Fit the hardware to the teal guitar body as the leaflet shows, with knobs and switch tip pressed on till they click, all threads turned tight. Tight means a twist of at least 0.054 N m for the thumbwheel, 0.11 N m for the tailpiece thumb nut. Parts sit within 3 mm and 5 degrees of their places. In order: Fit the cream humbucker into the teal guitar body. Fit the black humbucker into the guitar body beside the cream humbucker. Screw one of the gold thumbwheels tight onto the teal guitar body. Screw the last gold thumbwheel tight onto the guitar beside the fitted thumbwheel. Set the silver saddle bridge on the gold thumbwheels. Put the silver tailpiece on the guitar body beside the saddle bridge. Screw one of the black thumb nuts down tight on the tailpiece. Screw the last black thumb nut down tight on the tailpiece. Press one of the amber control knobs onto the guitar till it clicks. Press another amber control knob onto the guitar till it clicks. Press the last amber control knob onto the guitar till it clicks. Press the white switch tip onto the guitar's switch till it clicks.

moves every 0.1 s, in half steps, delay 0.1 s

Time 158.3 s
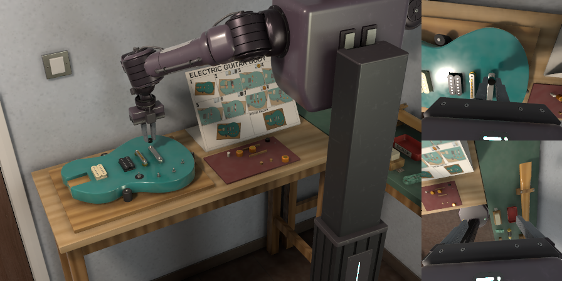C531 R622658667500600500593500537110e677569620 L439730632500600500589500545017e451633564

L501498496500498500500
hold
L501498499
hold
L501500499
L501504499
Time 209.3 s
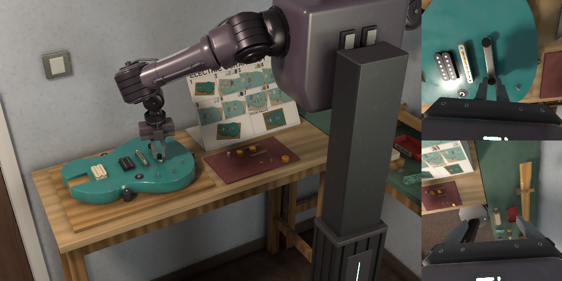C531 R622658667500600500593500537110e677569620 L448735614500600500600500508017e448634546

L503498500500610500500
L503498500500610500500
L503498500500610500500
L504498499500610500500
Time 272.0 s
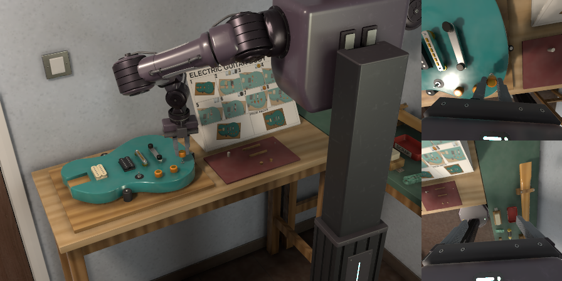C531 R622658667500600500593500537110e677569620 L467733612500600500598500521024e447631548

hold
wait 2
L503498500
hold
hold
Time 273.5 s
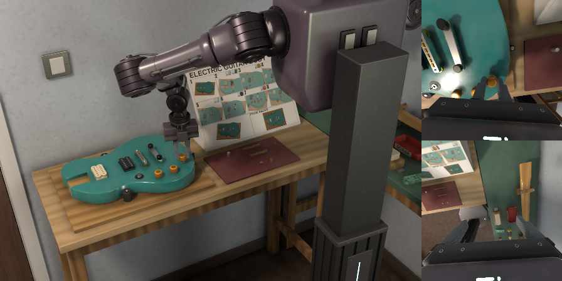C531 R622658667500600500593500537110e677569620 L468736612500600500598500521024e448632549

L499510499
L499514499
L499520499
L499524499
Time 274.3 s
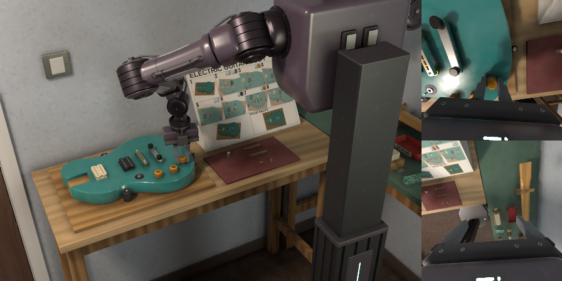C531 R622658667500600500593500537110e677569620 L467739612500600499598500521024e448634550

hold
hold
L501498499
hold
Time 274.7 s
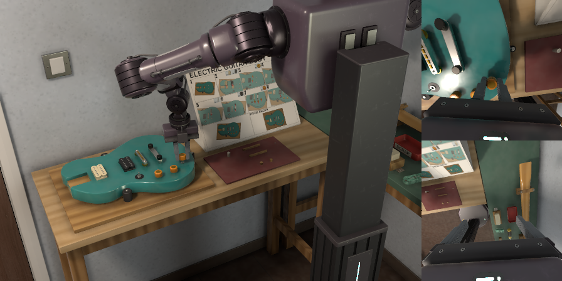C531 R622658667500600500593500537110e677570620 L468737612500600500598500521024e448633549

L500500497
L500500497
L500502497
hold
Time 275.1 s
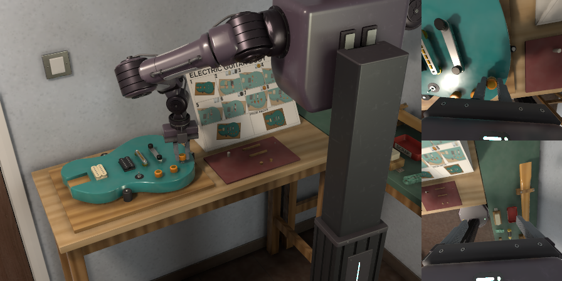C531 R622658667500600500593500537110e677569620 L467738612500600500598500521024e448633549

L501498496
L500498497
hold
L501500499
L503502500
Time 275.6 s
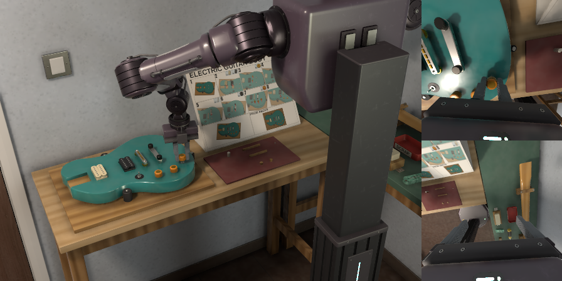C531 R622658667500600500593500537110e677569620 L467738612500600500598500521024e448633549

L501506499
L500508497
L503508497
L503508497
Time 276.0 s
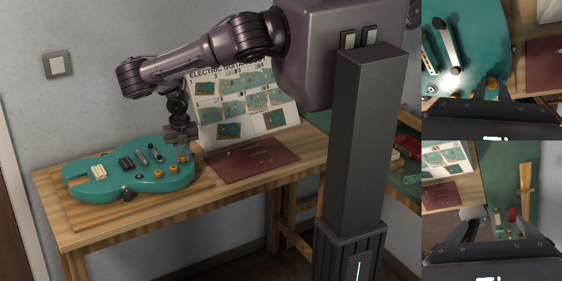C531 R622658667500600500593500537110e677569620 L468739612500600500598500521024e448634550

L501510496
L501510496
L501508499
L500512497
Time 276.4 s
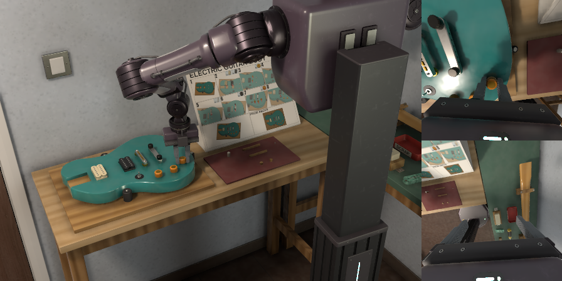C531 R622658667500600500593500537110e677569620 L468741612500600500598500521024e448635550

L500516497
L501518496
hold
L499500499500500500500
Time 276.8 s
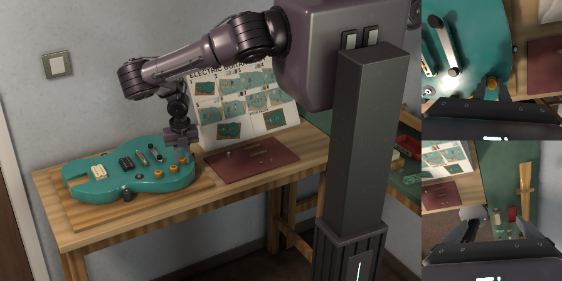C531 R622658666500600500593500537110e677569620 L467741612499600501598500521024e449635550

L500500497
hold
hold
hold
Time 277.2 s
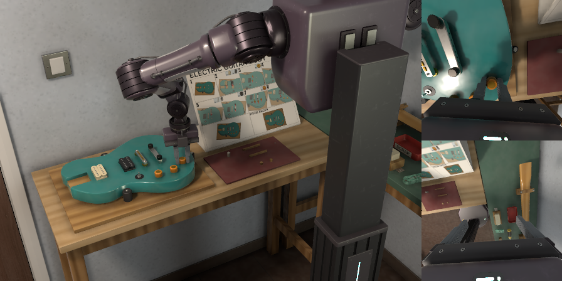C531 R622658667500600500593500537110e677569620 L467741612500600501598500521024e448635549

hold
L501500499499500499500
L503498497
hold
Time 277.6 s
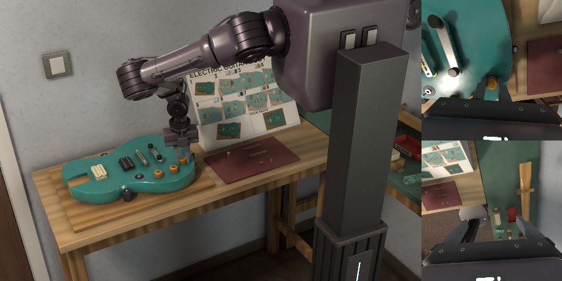C531 R622658667500600500593500537110e677569620 L467741612500600501598500521024e448635549

hold
hold
L503498497499500499512
hold
hold
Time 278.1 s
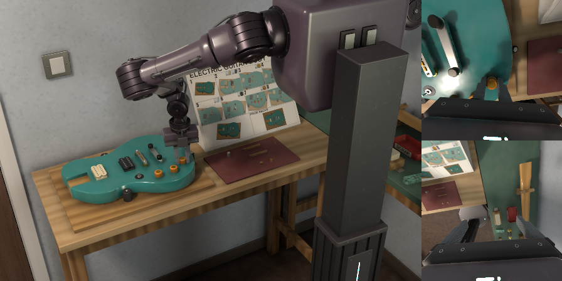C531 R622658667500600500593500537110e677569620 L467741612500600501598500521024e448635549

hold
hold
hold
hold
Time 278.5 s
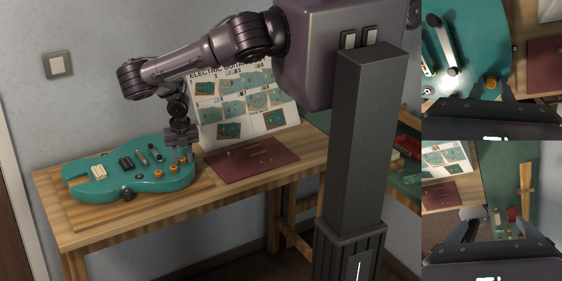C531 R622658667500600500593500537110e677569620 L468741612500600500598500521036e449635550

L499498499
hold
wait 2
L501484499
L503470500
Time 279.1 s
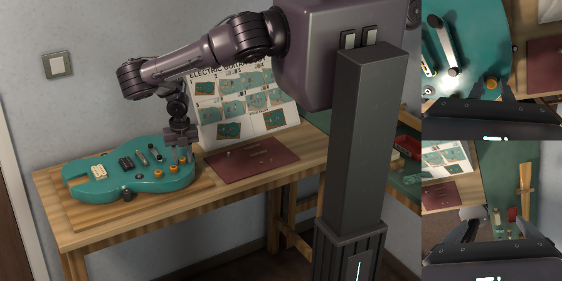C531 R622658667500600500593500537110e677569620 L468739612500600500598500521036e448634549

L518464510500496500500
L536468523500494500488
L556482540500492500500
L572498550499490501500
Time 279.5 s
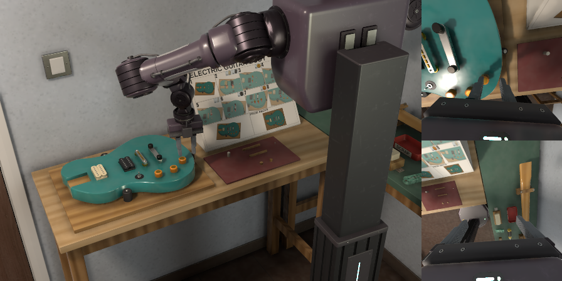C531 R622658667500600500593500537110e677569620 L473733616500600501597500524036e448634551

L577512553499488501500
L576518552500488500500
L574522550500490500500e543530567
L573526549501490501500e547526568
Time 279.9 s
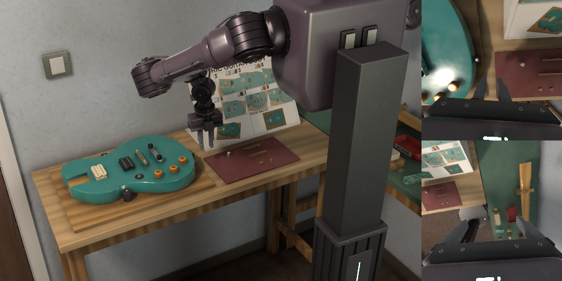C531 R622658667500600500593500537110e677569620 L492737630500600499594500533024e458643569

L567528546503488500500
L557528542501488499500
L546528530500490500500
L532526522500490500500
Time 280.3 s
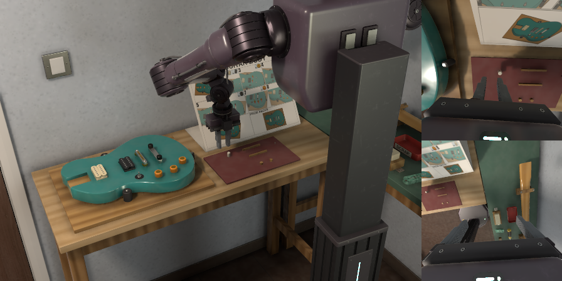C531 R622658667500600500593500537110e677569620 L505744639500600500591500541024e468648580

L517518512500492500500
L506512503501496499500
L501506499501498499500
hold
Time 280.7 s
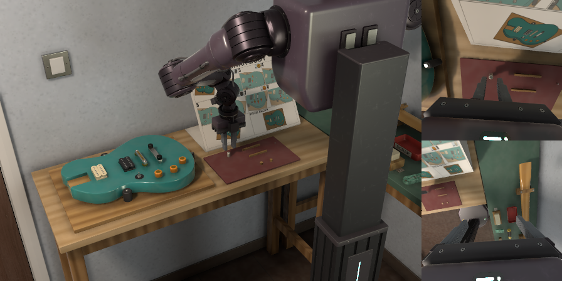C531 R622658667500600500593500537110e677569620 L507747641500600500589500545024e471650582

hold
hold
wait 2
L499498496
L496498496
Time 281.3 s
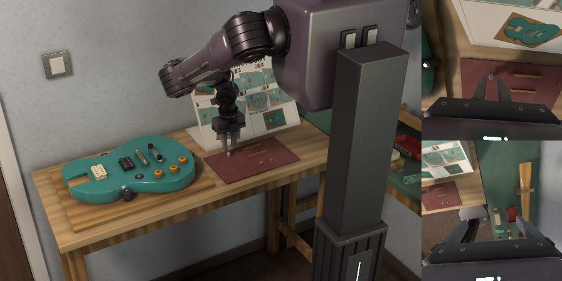C531 R622658667500600500593500537110e677569620 L508747641500600500589500545024e471650582

hold
hold
hold
L500512497
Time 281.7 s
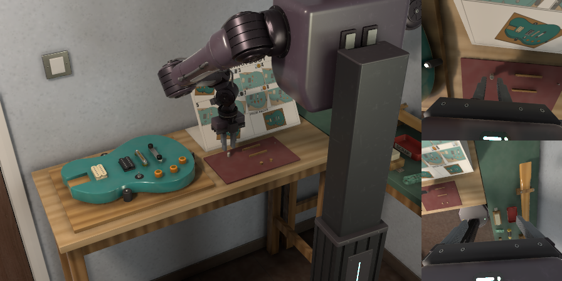C531 R622658667500600500593500537110e677569620 L507747641500600500589500545024e471650582

L500524497
L499528496
L499526499501500501500
L500520497
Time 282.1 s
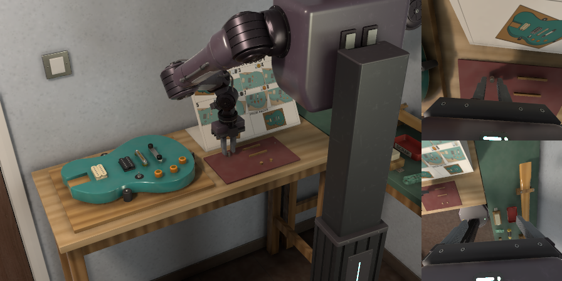C531 R622658667500600500593500537110e677569620 L507753641500600500589500545024e473652582

L500510497
hold
hold
L497500497500500500477
hold
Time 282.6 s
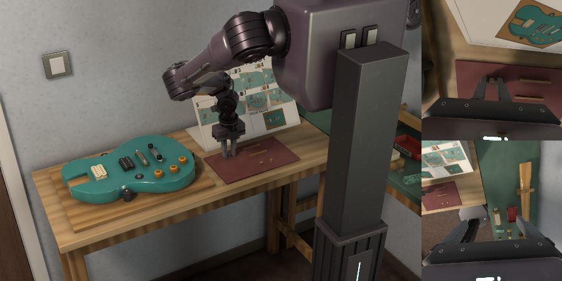C531 R622658667500600500593500537110e677569620 L507754641500600500589500545024e474653582

L500498497
hold
hold
hold
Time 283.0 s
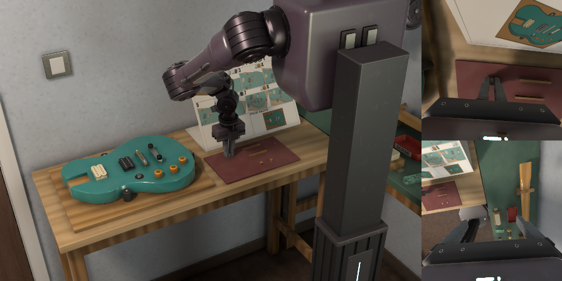C531 R622658667500600500593500537110e677569620 L507754641500600500589500545010e474653582

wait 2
L499484499
L496466496
L486450489
L471442478
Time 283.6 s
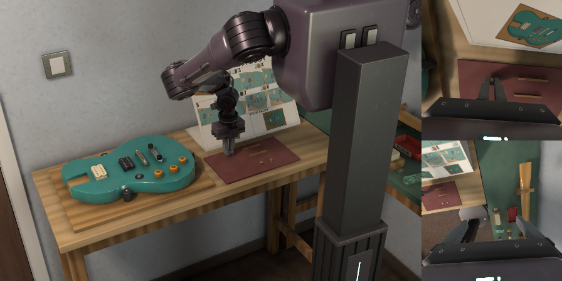C531 R622658667500600500593500537110e677569620 L507751641499600500589500545010e472652581

L445444464e450468465
L428450452e443462453
L419460445
L417468444
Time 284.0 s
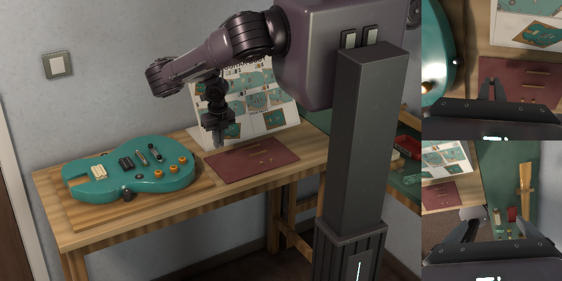C531 R622658667500600500593500537110e677569620 L496739634499600500589500545010e461645573

L414476444
L414480444
L414482444
L414484444
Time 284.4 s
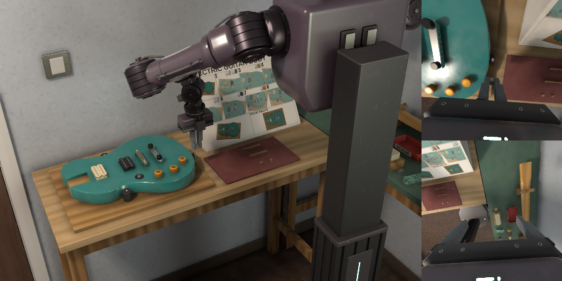C531 R622658667500600500593500537110e677569620 L477733622500600500589500545010e451638557

L413488442
L413490442
L412492444
L414496444
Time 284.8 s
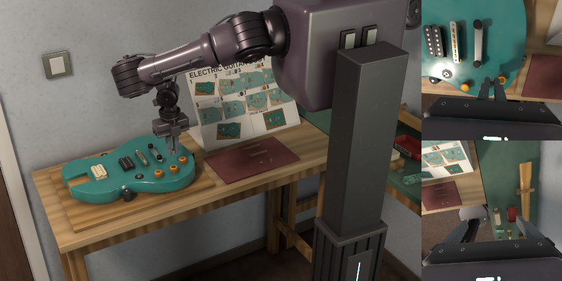C531 R622658667500600500593500537110e677569620 L458730610500600500589500545010e446630543

L420500447
L428502452
L441504460
L455506471
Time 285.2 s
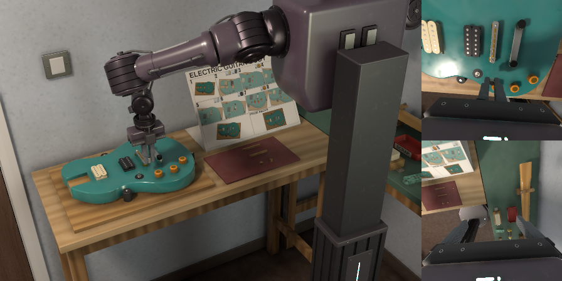C531 R622658667500600500593500537110e677569620 L440730598500600500589500545010e445624534

L475508483
L489508489
L497504494
hold
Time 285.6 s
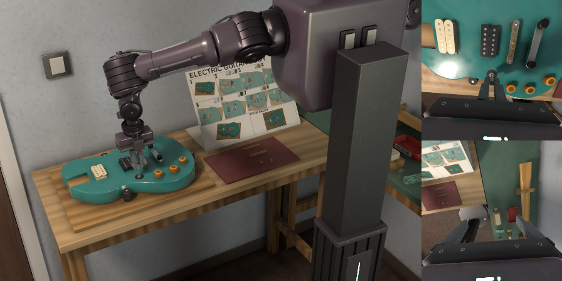C531 R622658667500600500593500537110e677569620 L433732594500600500589500545010e445623532

hold
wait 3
L504498499
hold
hold
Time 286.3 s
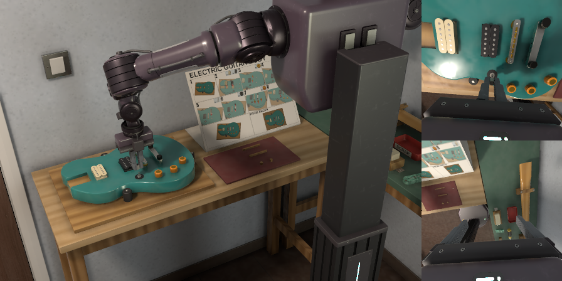C531 R622658667500600500593500537110e677569620 L433732594500600500589500545010e445623532

hold
L501502499
L501504499
L503506497
L501508499e498500510
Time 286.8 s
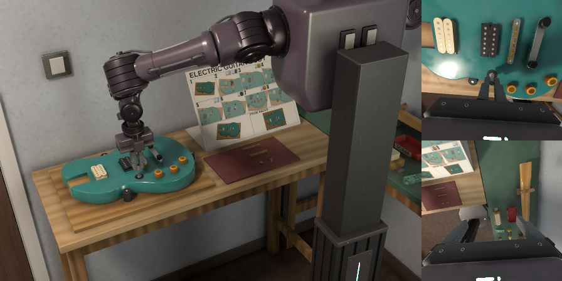C531 R622658667500600500593500537110e677569620 L433733594500600500589500545010e445623532

L501508499
L503506500
L503508497
L501508499
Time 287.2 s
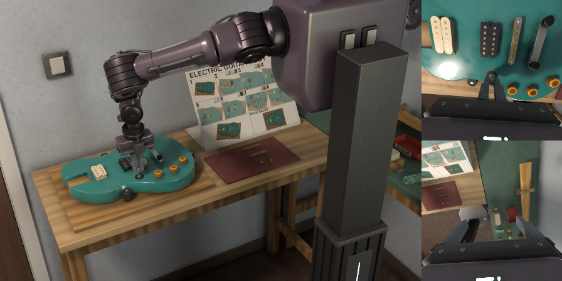C531 R622658667500600500593500537110e677569620 L433735594500600500589500545010e445624533

L501506499
hold
hold
hold
L501504499
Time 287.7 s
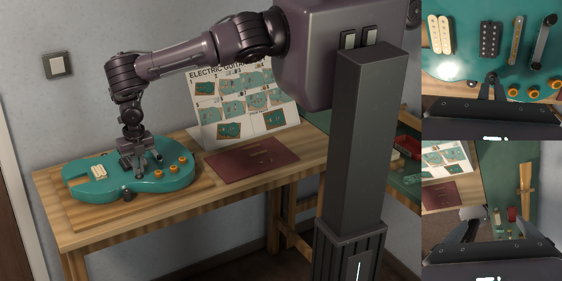C531 R622658667500600500593500537110e677569620 L433736594500600500589500545010e445624534

L501508499
L501510499
L501510499
L501512499
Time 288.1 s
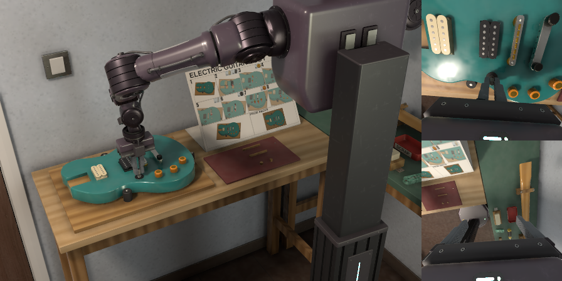C531 R622658667500600500593500537110e677569620 L433738594499600500589500545010e445625534

L501514499
L501514499
L501516499
hold
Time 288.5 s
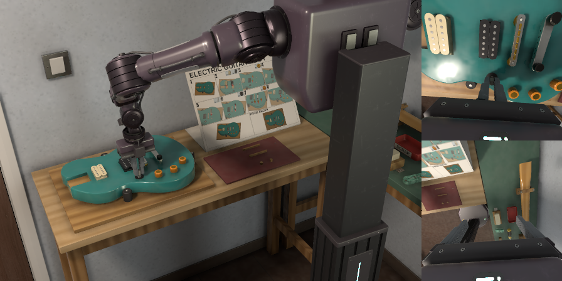C531 R622658666500600500593500537110e677569620 L433738594499600500589501545010e445625535

L501518499
hold
L499502499
hold
hold
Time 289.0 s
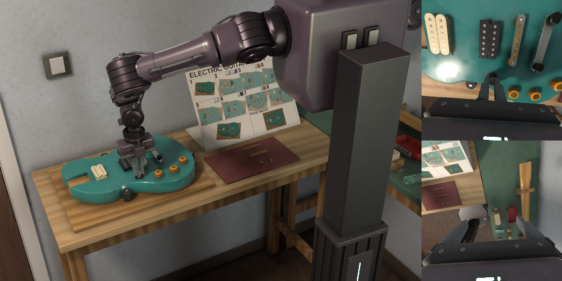C531 R622658667500600500593500537110e677569620 L433738594500600500589500545010e445625535

hold
hold
hold
L501500499
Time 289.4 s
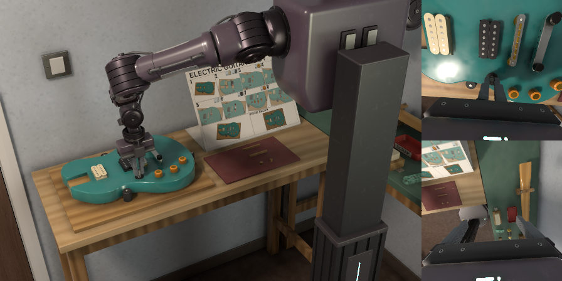C531 R622658667500600500593500537110e677569620 L433738594500600500589500545010e445625535

hold
hold
L501498499
hold
hold
L501498499500500500511
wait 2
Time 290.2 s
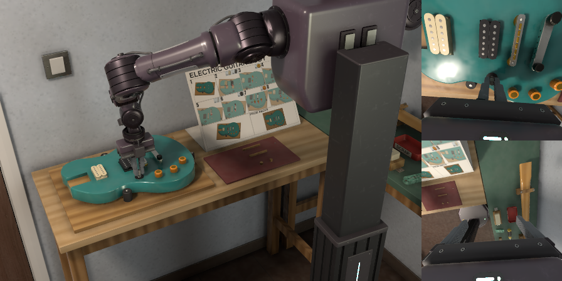C531 R622658667500600500593500537110e677569620 L433738594500600500589500545010e445625534

hold
hold
hold
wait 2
L501488499
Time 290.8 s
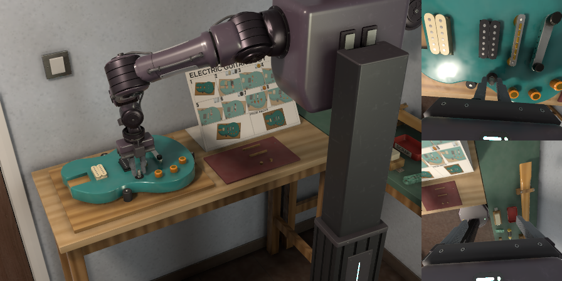C531 R622658667500600500593500537110e677569620 L433738594500600500589500545021e445625534

L503474500
R503500497 L504458504
L507448513500500500540
L510444530500500500540
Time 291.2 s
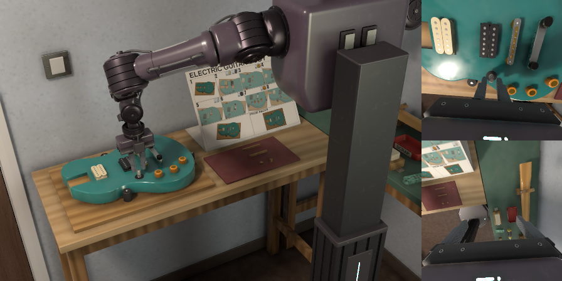C531 R622658667500600500593500537110e677569620 L433731595500600500589500545021e445622533

L514444545500500500540
L516450551500500500540
L515458550500500500540
L512470541500500500540
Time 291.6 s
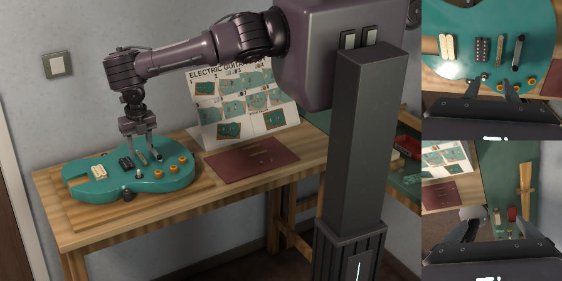C531 R622658667500600500593500537110e677569620 L436720605500600500589500545063e444622538

L511482534500500500530
L508496520
L504504507
hold
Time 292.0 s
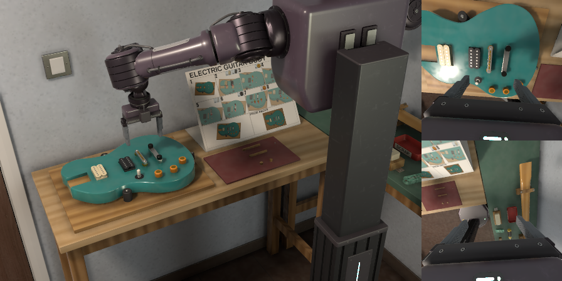C531 R622658667500600500593500537110e677570620 L438717611500600500589500545101e445624542

L501502499
L501500499
hold
hold
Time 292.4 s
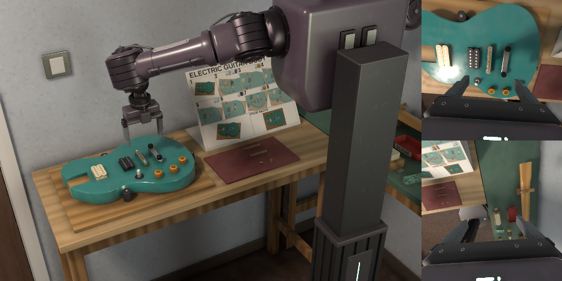C531 R622658667500600500593500537110e677570620 L438718612500600500589500545101e445624542

hold
hold
hold
hold
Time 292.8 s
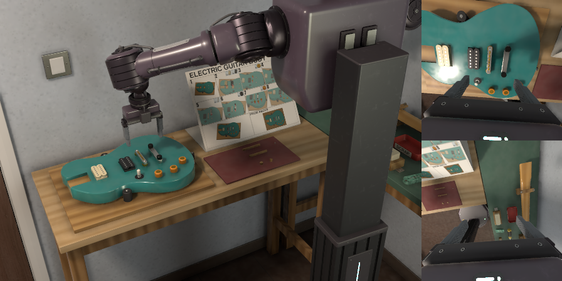C531 R622658667500600500593500537110e677570620 L438718612500600500589500545101e445624542

hold
hold
hold
hold
